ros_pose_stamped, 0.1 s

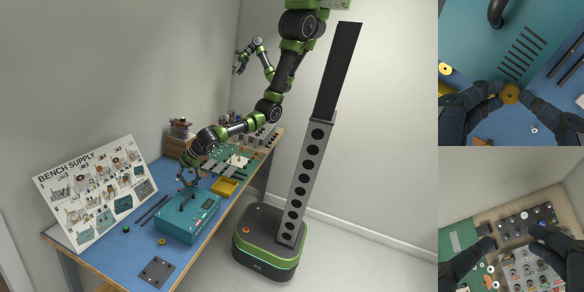R 534 -265 1243, 37 -4 -93, -26 -96 -6, 42, tips 0 -30 145, 12 29 147, -12 29 146. L 331 627 898, -1 0 -100, 87 50 -1, 16, tips 0 17 145, 12 -16 146, -12 -16 146. Base. Camera -145 1382 1556, 37 -81 -46, -88 -46 9
right_pose: {position: {x: 0.5342, y: -0.2652, z: 1.2430}, orientation: {x: -0.973, y: 0.133, z: -0.190, w: 0.006}}
right_gripper: {position: 0.0417}
right_thumb: {thumb_x: 0.0000, thumb_y: -0.0299, thumb_z: 0.1453}
right_index: {index_x: 0.0115, index_y: 0.0290, index_z: 0.1469}
right_middle: {middle_x: -0.0115, middle_y: 0.0288, middle_z: 0.1463}
left_pose: {position: {x: 0.3308, y: 0.6266, z: 0.8981}, orientation: {x: -0.499, y: -0.866, z: 0.002, w: 0.004}}
left_gripper: {position: 0.0160}
left_thumb: {thumb_x: 0.0000, thumb_y: 0.0173, thumb_z: 0.1450}
left_index: {index_x: 0.0115, index_y: -0.0160, index_z: 0.1464}
left_middle: {middle_x: -0.0115, middle_y: -0.0156, middle_z: 0.1463}
base: {forward: 0.0000, left: 0.0000, turn_left: 0.000}

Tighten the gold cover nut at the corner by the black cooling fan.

right_pose: {position: {x: 0.5340, y: -0.2653, z: 1.2430}, orientation: {x: -0.973, y: 0.133, z: -0.189, w: 0.006}}
right_gripper: {position: 0.0416}
right_thumb: {thumb_x: 0.0000, thumb_y: -0.0301, thumb_z: 0.1453}
right_index: {index_x: 0.0115, index_y: 0.0287, index_z: 0.1469}
right_middle: {middle_x: -0.0115, middle_y: 0.0286, middle_z: 0.1462}
left_pose: {position: {x: 0.3330, y: 0.6253, z: 0.8992}, orientation: {x: -0.729, y: -0.684, z: 0.002, w: 0.000}}
left_gripper: {position: 0.0012}
left_thumb: {thumb_x: 0.0000, thumb_y: 0.0078, thumb_z: 0.1420}
left_index: {index_x: 0.0115, index_y: -0.0102, index_z: 0.1445}
left_middle: {middle_x: -0.0115, middle_y: -0.0099, middle_z: 0.1442}
base: {forward: -0.0001, left: 0.0002, turn_left: 0.000}
